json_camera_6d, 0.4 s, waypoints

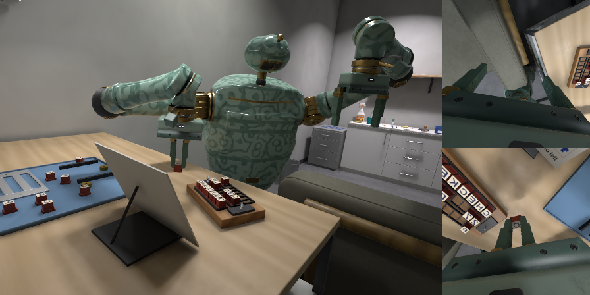R -115 41 664, -12 95 30, -99 -8 -13, 17. L 353 -68 648, -6 97 25, -98 -1 -20, 110. Base. Camera 301, 6 -97 -24
{"right": {"position": [-0.115, 0.041, 0.664], "rotation": [0.099, 0.309, -0.946, -0.988, -0.080, -0.130], "gripper": 0.017}, "left": {"position": [0.353, -0.068, 0.648], "rotation": [0.188, 0.253, -0.949, -0.980, -0.014, -0.198], "gripper": 0.110}, "base": [0.000, 0.000, 0.000]}

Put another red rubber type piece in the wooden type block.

{"right": {"position": [0.002, 0.053, 0.671], "rotation": [0.420, 0.348, -0.838, -0.893, -0.010, -0.451], "gripper": 0.013}, "left": {"position": [0.353, -0.068, 0.648], "rotation": [0.188, 0.252, -0.949, -0.980, -0.015, -0.198], "gripper": 0.110}, "base": [0.000, 0.000, 0.000]}
